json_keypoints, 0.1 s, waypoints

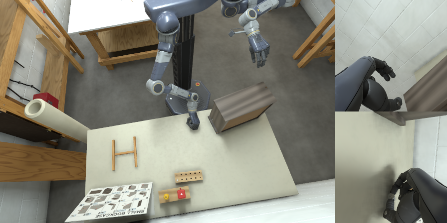R 472 -292 782, 16 -67 -73, 97 23 0, 3, tips 18 34 106, 18 59 107, 6 44 66, -9 40 58, -21 39 53. L 460 120 1240, 51 0 -86, -82 28 -49, 44, tips 15 -17 124, 24 -76 125, 7 -77 125, -10 -40 66, -22 -39 60. Base. Camera 792 -545 2031, -38 13 -91, 48 87 -8
{"right": {"points": [452.0, -211.5, 868.8, 460.6, -294.3, 781.6, 482.6, -289.0, 781.6], "thumb": [17.5, 33.7, 105.8], "index": [18.4, 59.0, 107.3], "middle": [6.3, 43.7, 65.7], "ring": [-9.3, 39.9, 58.3], "little": [-20.9, 39.4, 53.1]}, "left": {"points": [398.8, 119.2, 1343.2, 433.9, 128.5, 1224.4, 486.9, 110.5, 1256.1], "thumb": [15.0, -17.3, 124.2], "index": [23.6, -76.3, 125.4], "middle": [6.5, -76.9, 125.2], "ring": [-9.8, -39.9, 66.2], "little": [-21.5, -38.7, 59.8]}, "base": [0.0, 0.0, 0.000]}

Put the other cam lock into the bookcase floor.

{"right": {"points": [452.0, -211.4, 876.7, 461.8, -294.0, 789.6, 481.3, -289.3, 789.6], "thumb": [17.7, 36.7, 104.4], "index": [18.5, 55.2, 105.8], "middle": [6.3, 43.7, 63.6], "ring": [-10.4, 41.0, 57.2], "little": [-20.7, 39.8, 52.5]}, "left": {"points": [399.6, 119.4, 1343.8, 434.4, 128.4, 1225.0, 486.9, 110.4, 1256.0], "thumb": [15.9, -18.2, 124.9], "index": [23.6, -76.4, 124.9], "middle": [6.5, -77.3, 125.0], "little": [-21.3, -38.7, 59.8]}, "base": [0.2, 0.1, 0.000]}
